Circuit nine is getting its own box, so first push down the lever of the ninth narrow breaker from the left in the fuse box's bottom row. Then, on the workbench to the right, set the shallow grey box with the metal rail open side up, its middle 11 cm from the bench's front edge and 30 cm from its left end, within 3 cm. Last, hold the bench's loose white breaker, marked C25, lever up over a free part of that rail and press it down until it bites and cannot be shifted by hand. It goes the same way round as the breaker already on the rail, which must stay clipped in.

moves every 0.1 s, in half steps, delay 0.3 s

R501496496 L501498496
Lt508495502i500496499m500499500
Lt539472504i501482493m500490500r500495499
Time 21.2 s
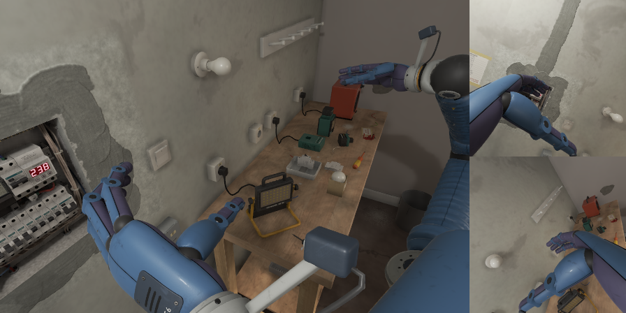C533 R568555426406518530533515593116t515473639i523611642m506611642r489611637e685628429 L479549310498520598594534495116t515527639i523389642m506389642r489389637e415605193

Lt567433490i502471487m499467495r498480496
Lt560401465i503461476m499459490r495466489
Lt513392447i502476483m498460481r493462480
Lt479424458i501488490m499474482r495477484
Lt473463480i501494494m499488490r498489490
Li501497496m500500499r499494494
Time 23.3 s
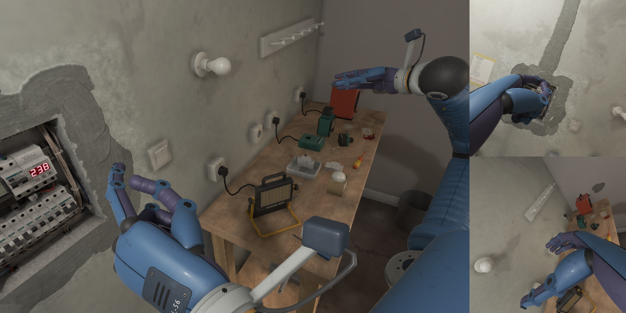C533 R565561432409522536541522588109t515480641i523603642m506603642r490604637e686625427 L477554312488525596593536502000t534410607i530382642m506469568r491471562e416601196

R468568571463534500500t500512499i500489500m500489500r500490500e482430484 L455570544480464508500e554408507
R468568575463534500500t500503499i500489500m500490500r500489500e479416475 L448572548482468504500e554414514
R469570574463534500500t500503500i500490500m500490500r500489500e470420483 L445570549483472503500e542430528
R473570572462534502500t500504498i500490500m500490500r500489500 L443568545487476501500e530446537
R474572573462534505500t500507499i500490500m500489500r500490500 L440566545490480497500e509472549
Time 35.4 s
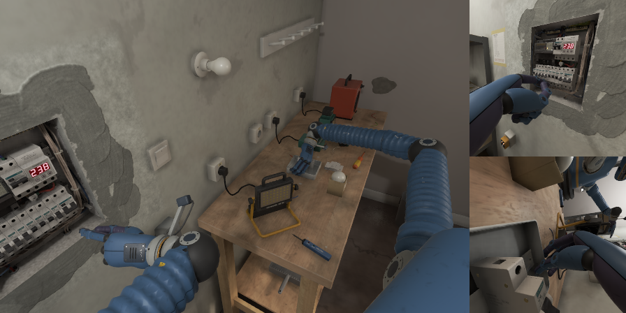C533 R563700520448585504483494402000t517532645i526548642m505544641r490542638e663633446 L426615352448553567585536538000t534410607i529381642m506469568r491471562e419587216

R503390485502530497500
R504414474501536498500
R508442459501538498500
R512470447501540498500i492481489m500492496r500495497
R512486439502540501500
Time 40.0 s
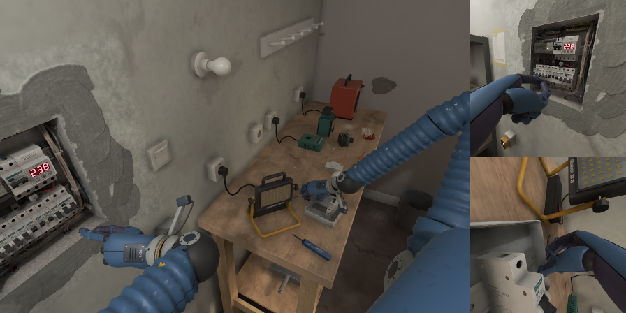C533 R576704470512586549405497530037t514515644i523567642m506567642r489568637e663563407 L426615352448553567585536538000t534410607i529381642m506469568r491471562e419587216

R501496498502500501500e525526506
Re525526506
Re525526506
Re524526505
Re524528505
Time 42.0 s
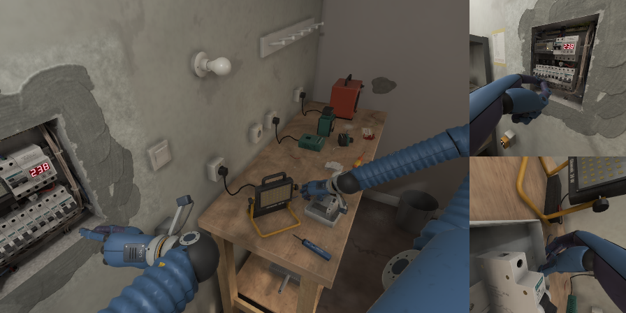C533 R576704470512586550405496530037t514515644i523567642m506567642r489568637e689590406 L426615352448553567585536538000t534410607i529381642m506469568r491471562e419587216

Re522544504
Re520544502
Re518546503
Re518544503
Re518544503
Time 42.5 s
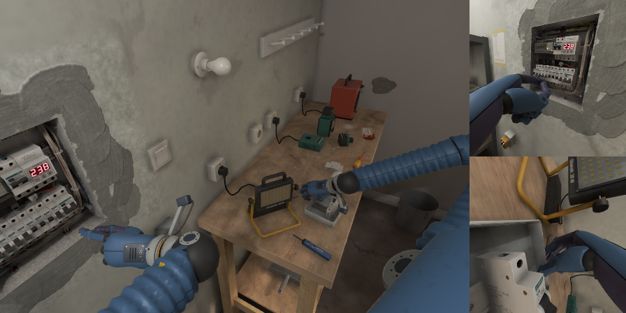C533 R576704470512586550405496530037t514515644i523567642m506567642r489568637e695601405 L426615352448553567585536538000t534410607i529381642m506469568r491471562e419587216

Re518546503
Re516548502
Re517548500
Re513546502
Re513546502
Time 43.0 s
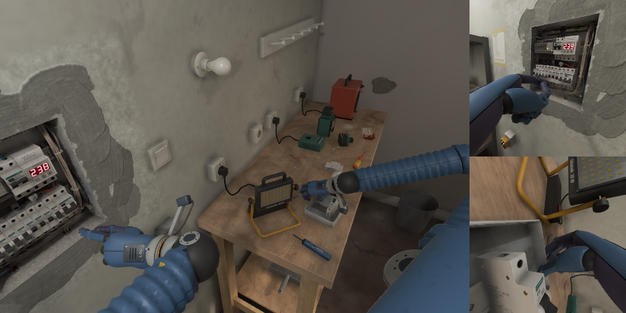C533 R576704470512586550405496530037t514515644i523567642m506567642r489568637e701612405 L426615352448553567585536538000t534410607i529381642m506469568r491471562e419587216

Re510548503
Re512548501
Re509548501
Re510548500
R500490497e507540500
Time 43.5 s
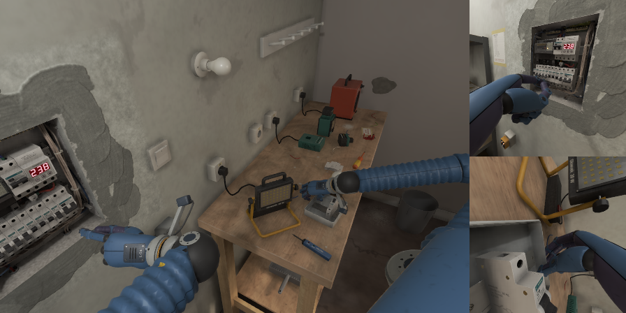C533 R576705470512586550405496530037t514515644i523567642m506567642r489568637e704622404 L426615352448553567585536538000t534410607i529381642m506469568r491471562e419587216

R501470498497502500500e508516496
R503446500496502502500e504492491
R505420504493502503500e505482486
R507404510490502503500e508484486
R516400522485502507500e506484485
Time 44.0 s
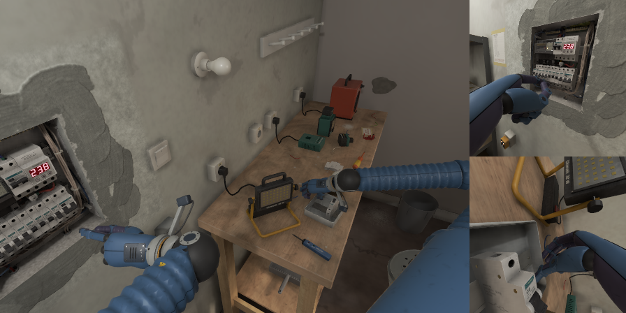C533 R576701470512587549405496530037t514515644i523567642m506567642r489568637e707632403 L426615352448553567585536538000t534410607i529381642m506469568r491471562e419587216

R529412541479504509500e505484486
R546438563471506513500e503498492
R558466580467506515500e502514501
R564482589464506516500e498524513
R566492590464508516500e492532524
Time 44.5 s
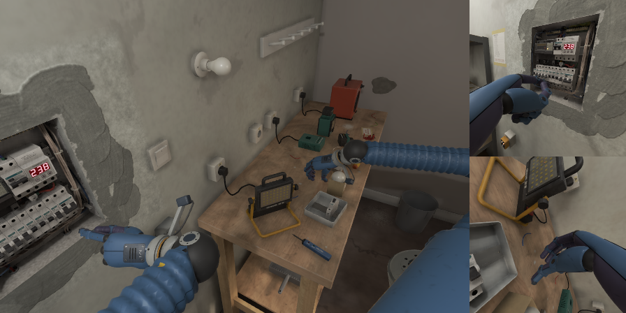C533 R580679477508593536406496533037t514515644i523567642m506567642r489568637e709627399 L426615351448553567585536538000t534410607i529381642m506469568r491471562e419587216

R566496590464508516500
R566496590464506516500
R566498590465506514500
R564500589465508514500
R564506589465508514500e460536562
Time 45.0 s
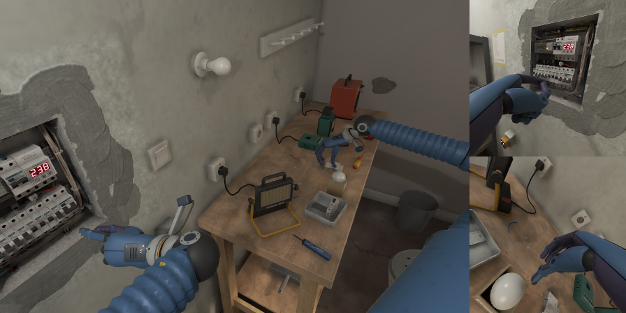C533 R597677499494600502409494541037t514515644i523567642m506567642r489568637e707634403 L426615352448553567585536538000t534410607i529381642m506469568r491471562e419587216

R564510589465508514500e453538565
R561518589465508514500e443530572
R558526587466506513500
R552524582469506512500
R546526573473506510500
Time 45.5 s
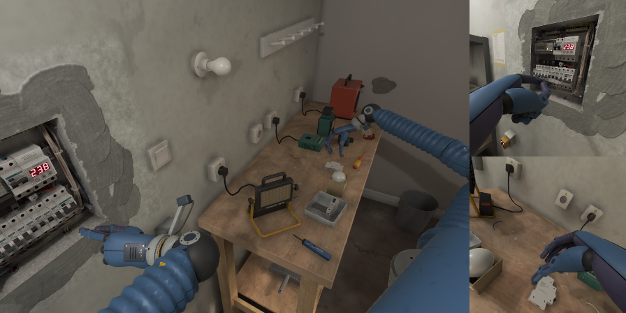C533 R615680524478592467413497549037t514515644i523567642m506567642r489568637e695643421 L426615352448553567585536538000t534410607i529381642m506469568r491471562e419588216

R536518553480504508500
R522510531486502505500
R511502513
hold
hold
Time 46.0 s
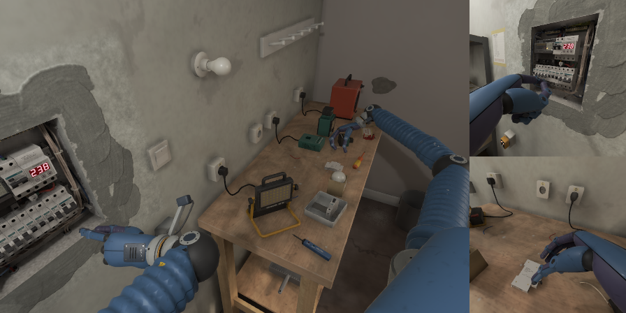C533 R625685540468580449415499553037t514515644i523567642m506567642r489568637e681647435 L425615352448553567585536538000t534410607i529381642m506469568r491471562e419587216

hold
R500496497
hold
Rt500498500i500504501m500498499
Rt500487501i498516503m499485489r500491496
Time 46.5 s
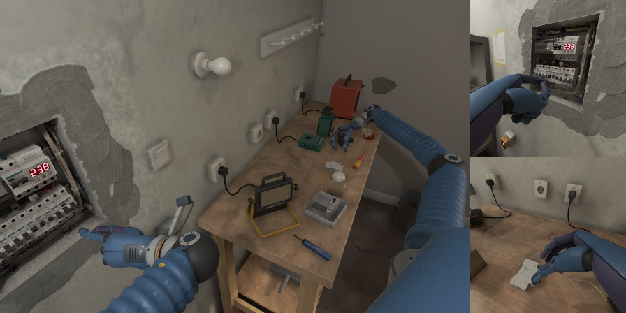C533 R625685541468579448415500553037t514515644i523567642m506567642r489568637e678647437 L426615352448553567585536538000t534410607i529381642m506469568r491471562e419587215

Rt501474499i496530502m499474471r500475479
Rt501468496i495535499m501472453r501464452
Rt500471493i496525497m500484460r502476446
Ri496512498m501495477r502491465
Ri497504499m501498491r501499487
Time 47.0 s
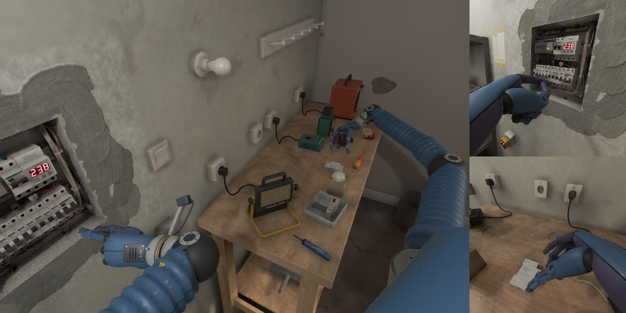C533 R625685541468579448415500553064t515490644i519599645m505539609r490539611e678647437 L426615352448553567585536538000t534410607i529381642m506469568r491471562e419587215

Rm501500493r500501493
hold
hold
hold
hold
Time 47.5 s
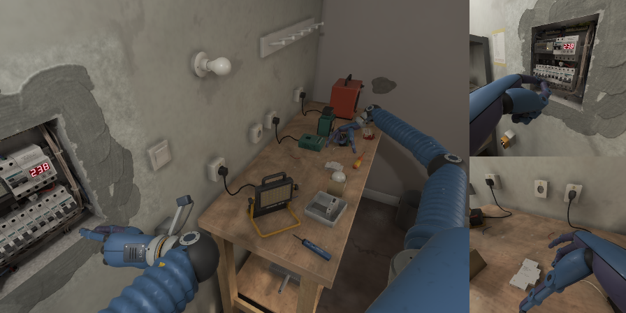C533 R625686541468579448415500553085t515473638i515611642m507534581r491531572e678647437 L426615352448553567585536538000t534410607i529381642m506469568r491471562e419587216

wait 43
R500510497496500502500t500508503i500497500
R497528498492500504500t500511503i500494500
R494540498490500507500t500513502i500491500
R494542498490500507500t500509503i500490500
R494542498490500507500t500512501i500490500
R492538497491500506500t500511500i500490500 L501496496
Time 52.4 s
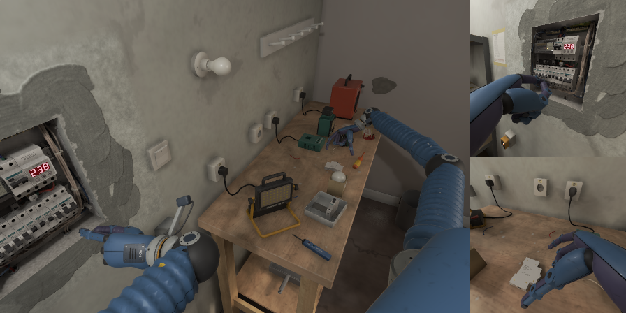C533 R624691541466576444415500553071t515483641i515604642m507534581r491532571e676648439 L426615352448553567585536538000t534410607i529381642m506469568r491471562e419587216

R495532494493500503500t500506498i500490500
R496524492496500502500t500497498i500490500
R499522492t500499500i500490500
R497520493t500505498i500495500
R496514492t500510500i500496500
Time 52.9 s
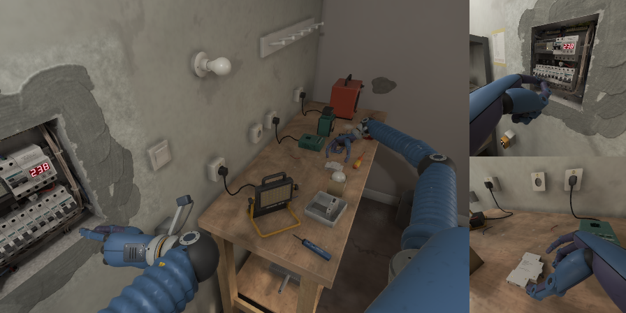C533 R623701541463570439415501553050t515496643i515589642m507534581r491532571e673649442 L425615352448553567585536538000t534410607i529381642m506469568r491471562e419587215

R494508488t500507501
R495504486t500501500i500493499m500500499r500500499
R497502488i500499500m500499500
R499500492m500499500
Rt500503500i500503500
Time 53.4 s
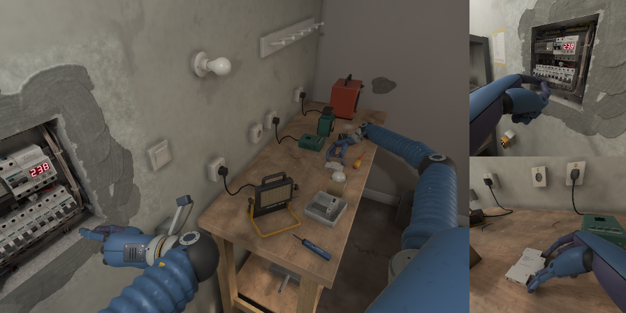C533 R621706539462569439415500553041t515501643i515580642m507534580r491532571e673650441 L425615352448553567585536538000t534410607i529381642m506469568r491471562e419587215

Rr500500501
R500494497t500504501i500493499m500500499r500500499
Rt500511503i501485498m500500496r500501497
Rt500503500i500499500m500500501r500500501
Rt500499499i500502501m500500501r500500502
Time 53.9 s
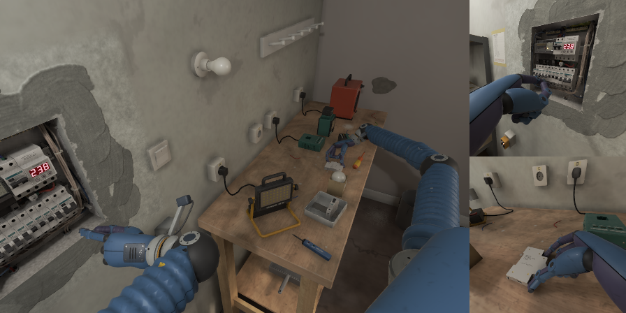C533 R621707538462569439415500553040t515502643i515579642m507534580r491532570e674649440 L425615352448553567585536538000t534410607i529381642m506469568r491471562e419587215

Rt500504500i500494499m500499500r500500501
Rt500514502i501484497m500500496r500500496
Rt500520503i501480495r500500496
Rt500519502m500500496r500500496
Rt500520502i502481495m500500496r500501496
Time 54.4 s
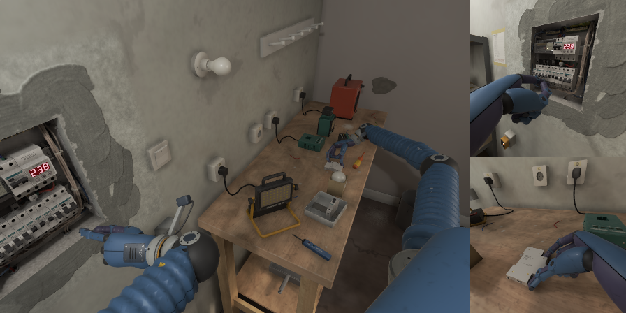C533 R621707538462569439415500553032t516505644i515570641m506535579r491532570e674649440 L426615352448553567585536538000t534410607i529381642m506469568r491471562e419587216

Ri502480494m500500496
Rt500518501m500500496r500501497
Rm501500496r500501497
hold
Rm500501496r500501497
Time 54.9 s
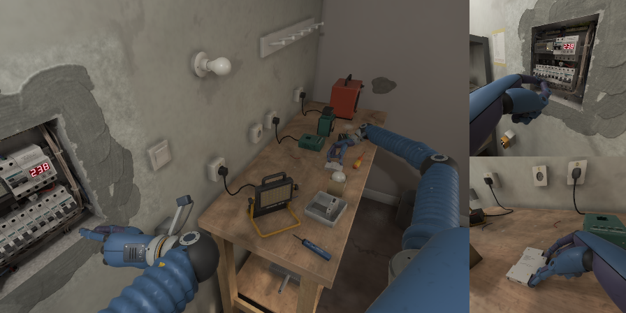C533 R621706538462569439415500553028t515509645i515569642m506535573r491533563e674649441 L426615352448553567585536538000t534410607i529381642m506469568r491471562e419587216

hold
Rm500501496r500501498
hold
R500492497
R501474496
R499450494503498500500
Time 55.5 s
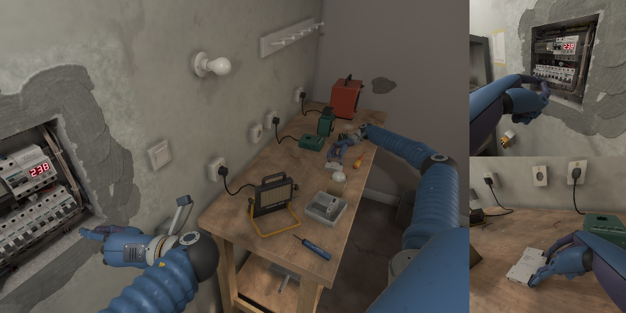C533 R621706538462569439415500553030t515509644i515569642m507537566r491535558e674649441 L426615352448553567585536538000t534410607i529381642m506469568r491471562e419587216

R496418492514488495500
R489394487526478492500
R487382483531472491500
R488382479534468490500
R484388474535466489500e500502497
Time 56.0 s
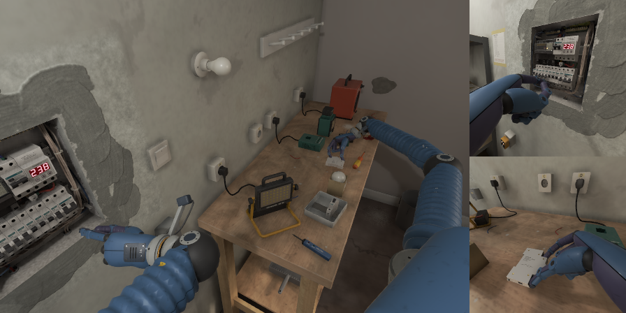C533 R620695538468574442412499547030t514509644i515569642m507537566r491535558e676648439 L426615352448553567585536538000t534410607i529381642m506469568r491471562e419587215

R483394465537466490500
R478412449538466495500
R471428432537466500500
R465454413539468504500
R460474399539468508500e561508443
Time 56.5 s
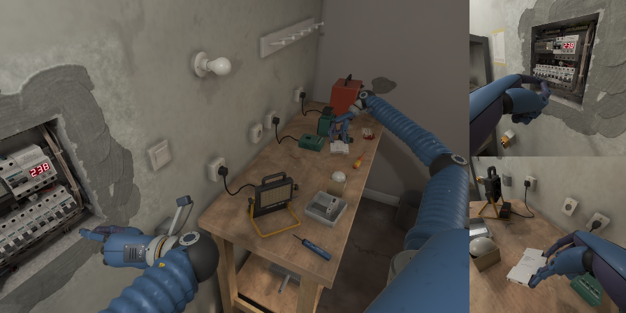C533 R617666531491594467401496515030t515509644i515569642m507537566r491535558e681646435 L425615352448553567585536538000t534410607i529381642m506469568r491471562e419588216

R457488392536468509500e561516436
R456496391535468510500e556516440
R456502391533468512500e552522439
R458496391535468513500e549522439
R459504389533470512500e542534442
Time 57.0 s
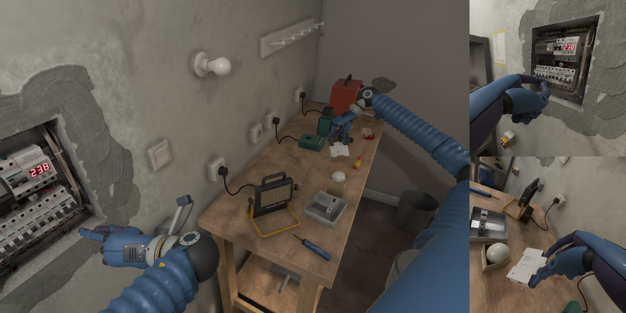C533 R607660510493600497401492487030t515509644i515569642m507537566r491535558e694647422 L426615351448553567585536538000t534410607i529381642m506469568r491471562e419587215

R457498389533470512500
R458506391533468512500t502518502r500501499
R459504393535468513500
R462524399534468515500
R467546407531466518500e526562440 Le500500507
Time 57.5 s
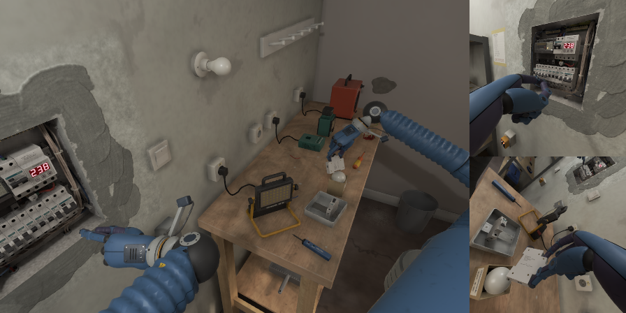C533 R595661483480594526410493457030t515509644i515569642m507537566r491535558e707654406 L426615352448553567585536538000t534410607i530381642m506469568r491471562e419587216

R472566423526466522500e521576441
R479574440522470521500
R488562459517478517500
R493544473511486513500
R495518484
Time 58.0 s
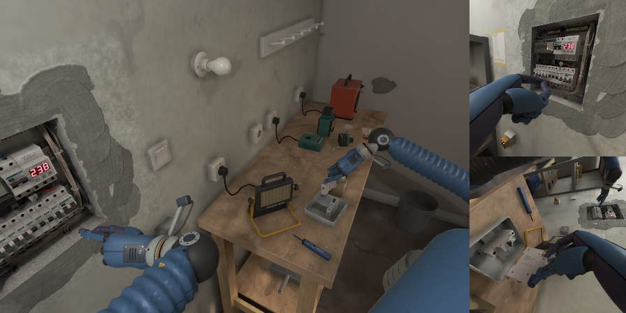C533 R584673460454577544429498429029t516509645i515569642m507537566r491536557e715671388 L426614352448553567585536538000t534410607i530381642m506469568r491471562e419586216

hold
R501496496500498500500
R501496498
hold
R501496498
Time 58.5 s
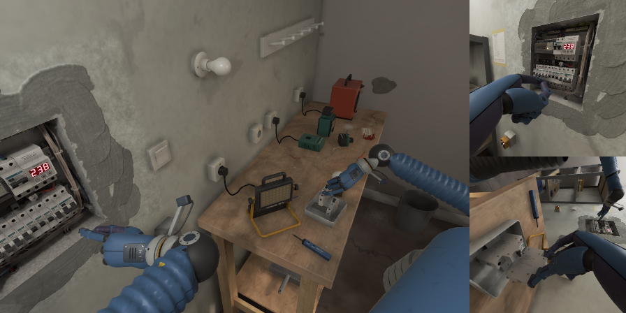C533 R583679456447572545434498425029t516509645i515569642m507537566r491536557e716676383 L425615352448553567585536538000t534410607i530381642m506469568r491471562e419587216

R501498496
R500510493507498497500
R499524487514496495500
R496532485515498493500
R495532486513500492500
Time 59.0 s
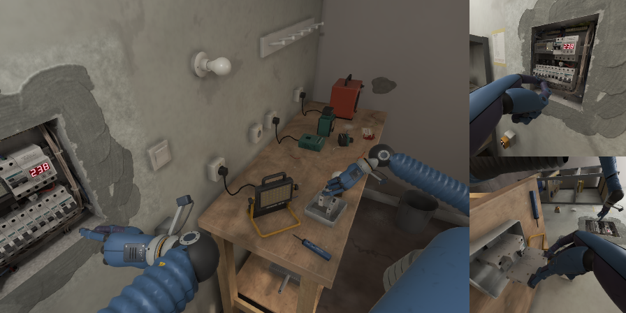C533 R583679456447572545435499424029t516509645i515569642m507537566r491536557e716676383 L426615352448553567585536538000t534410607i530381642m506469568r491471562e419586216

R495530489510500493500e501498496
R496526492507500493500
R498520496505500496500
R500512497t500517501i502480494
R502506497
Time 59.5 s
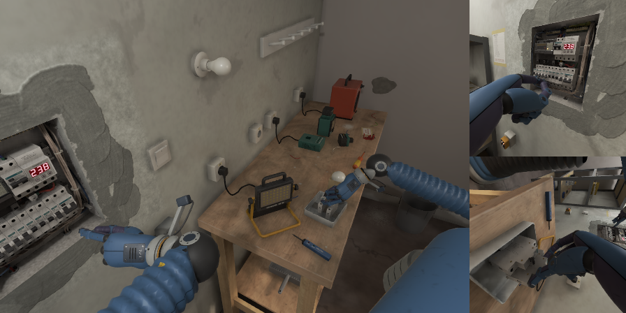C533 R582690454451570552436512424029t516509645i515570642m507537566r491536557e717675380 L425615352448553567585536538000t534410607i530381642m506469568r491471562e419587216

R504498498
R503496500
R503496500
R505496504495500504500
R510498507489500509500
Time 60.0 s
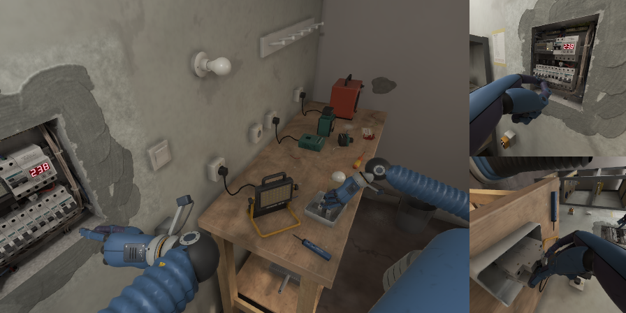C533 R582692454451569553436513424029t515509644i515570642m507537566r491536557e718675379 L426615352448553567585536538000t534410607i530381642m506469568r491471562e419587216

R511500508486500512500
R508500506486500512500
R505500504
R501502498
R500502497496500495500
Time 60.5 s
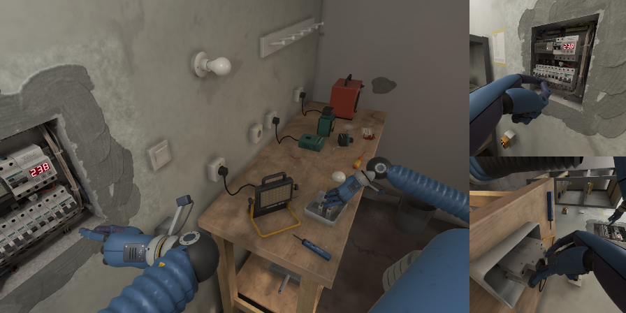C533 R583692456446570546436501423030t515509644i515569642m507537566r491536557e717679378 L426615352448553567585536538000t534410607i530381642m506469568r491471562e419587216

R498504499491500491500
R497506500491500489500
R498508499489500487500
R498510499489500487500t504518502i502481495
R498512499493500490500
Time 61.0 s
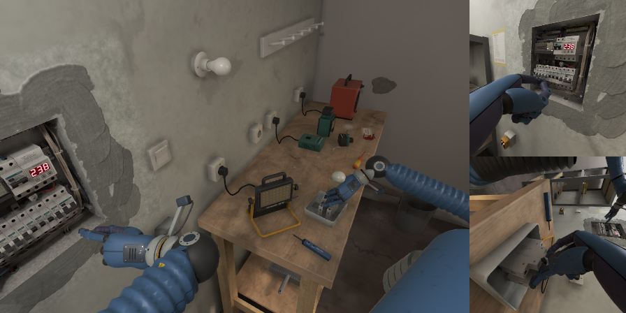C533 R583693456448574543436499423030t513508644i515569642m507537566r491536557e717677380 L425615351448553567585536538000t534410607i530381642m506469568r491471562e419587216

R498512499496500492500t502520502i503481495
hold
hold
R498504499
R498496499e497502508
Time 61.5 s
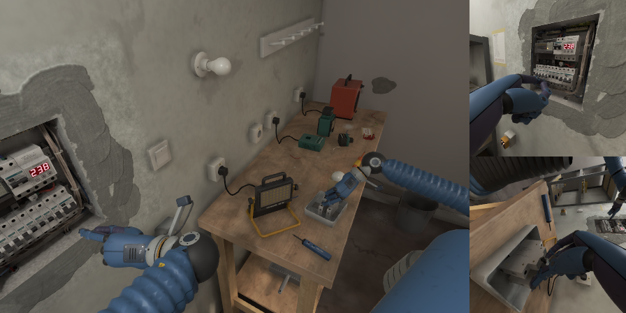C533 R584693456453580538435499424030t513508644i513569641m507537566r491536557e716672384 L425615351448553567585536538000t534410607i530381642m506469568r491471562e419587217

R498490499
R500486497
hold
hold
R501492496
Rt499518502i502480494
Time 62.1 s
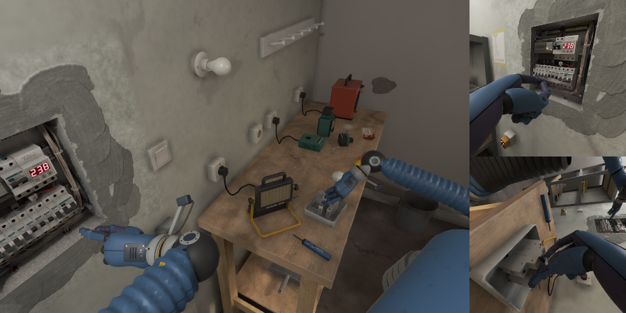C533 R583693456454580538435499424029t515509644i515570642m507537566r491536557e716672385 L425615352448553567585536538000t534410607i530381642m506469568r491471562e419587216

hold
hold
hold
R501498496
R501500496t500513501i501484496
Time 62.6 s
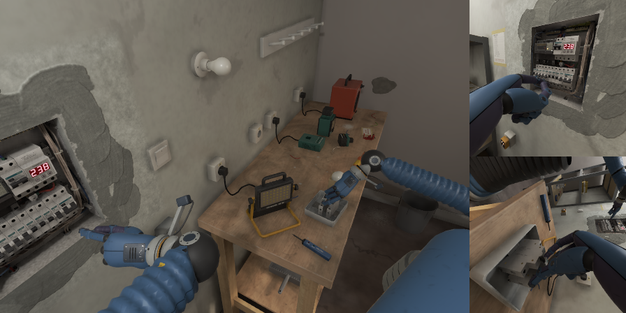C533 R583692456454580538435499424029t515510645i515570642m507537566r491536557e716672386 L425615352448553567585536538000t534410607i530381642m506469568r491471562e419587216

Rt500504501i500495499
Rt500499500i500501500
hold
Ri500501500
Rt499499500
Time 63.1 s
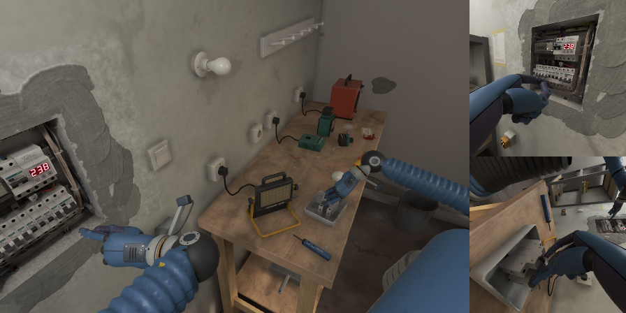C533 R583693456454580538436499424030t515509645i515570642m507537566r491536557e716672385 L426615352448553567585536538000t534410607i530381642m506469568r491471562e419587216

Rt499497500i500502500
Rt500493499i501507500m500499504r500498504
Rt500493498i500508500m500497509r500496507
Rt500496498m500497509r500497509
Rt500500499i500502500m500500507r500499507
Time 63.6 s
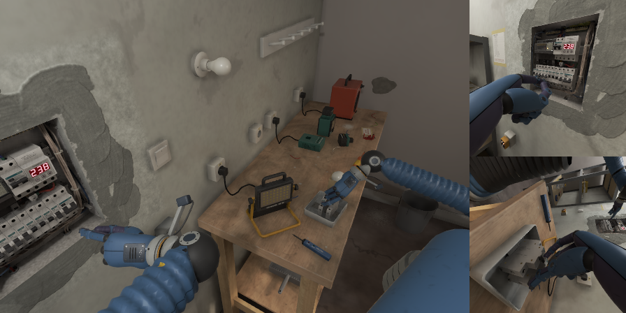C533 R583692456454580538435499424035t514505645i515573642m507537566r491536557e716672385 L426615352448553567585536538000t534410607i530381642m506469568r491471562e419587216

Rt500502500m500500503r500499505
R502494497t500503501m500500503r500499503
R505482494t500502500m500500503
R511464488r500500501
R516442485503500502500
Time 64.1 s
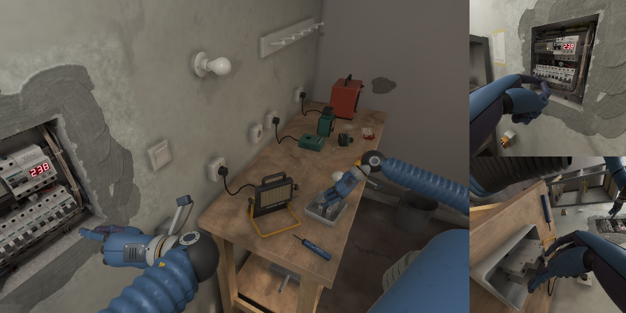C533 R584692456454580538435499424041t515501643i515580642m507535577r491531569e716672385 L426615352448553567585536538000t534410607i530381642m506469568r491471562e419587216

R520426482504500505500m500499502
R521416481507500510500e503520482
R517412483511500513500e501526486
R516416485511500513500e496524492
R514424488509500511500e500516493
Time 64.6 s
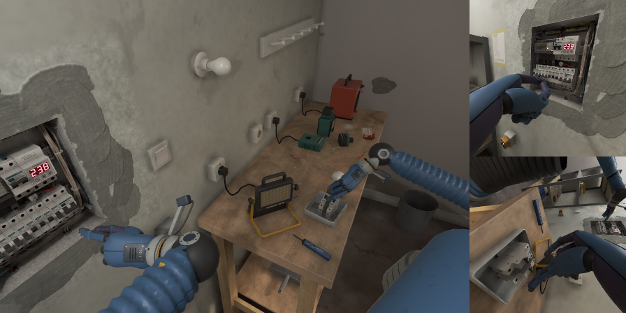C533 R588677453451577541435499424040t515503643i515580642m507535579r491531570e717673382 L425615352448553567585536538000t534410607i530381642m506469568r491471562e419588216

R511444488507500510500
R507462490505498506500
R504476495
R501490498502500501500
R500496497
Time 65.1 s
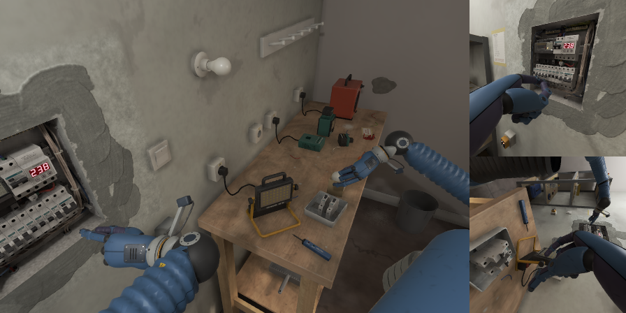C533 R590660450444569546436499423040t515503643i515580642m507535580r491531570e717677380 L426615352448553567585536538000t534410607i530381642m506469568r491471562e419587216

hold
hold
hold
hold
hold
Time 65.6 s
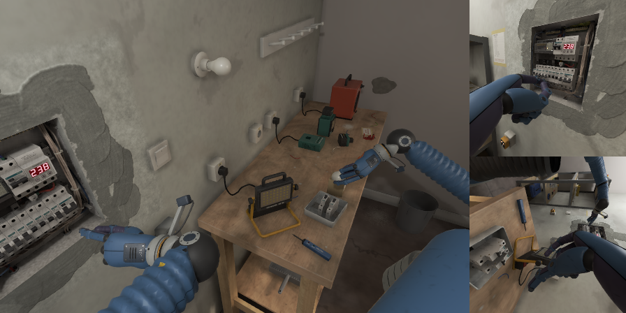C533 R590659450444569546436500423040t515503643i515580642m507535580r491531570e717677380 L426615352448553567585536538000t534410607i530381642m506469568r491471562e419587216

hold
hold
hold
hold
hold
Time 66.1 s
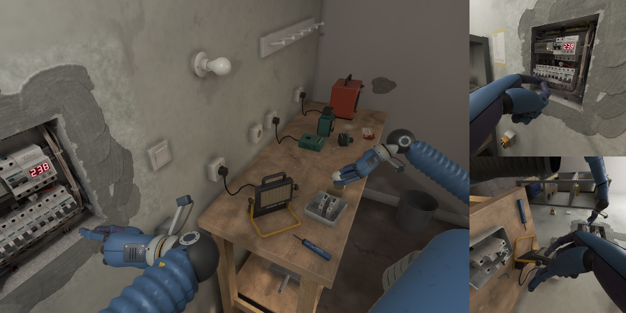C533 R590659450444569546436500423040t515503643i515580642m507535580r491531570e717677380 L426615352448553567585536538000t534410607i530381642m506469568r491471562e419587216

done
